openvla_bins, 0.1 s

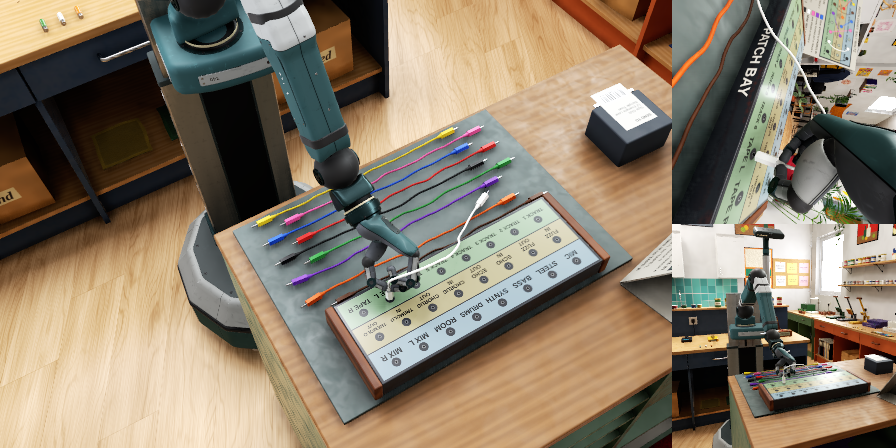R 94 121 1196, -10 99 13, 98 12 -18, 0, tips 18 33 106, 19 51 107, 6 44 74. Base. Camera 1147, -7 -58 -81

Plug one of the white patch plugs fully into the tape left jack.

128 128 128 128 128 128 0 129 133 125 129 124 124 128 128 128 128 128 128
